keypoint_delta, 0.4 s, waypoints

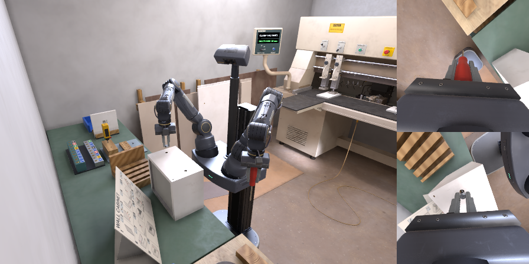R -185 645 1192, 0 100 0, 98 0 18, 13. L 226 624 837, 0 100 0, -98 0 18, 27. Base. Camera 946, 0 43 90, 100 1 0

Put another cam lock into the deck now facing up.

R500503501513499502488499497 L500500500526500495474500505
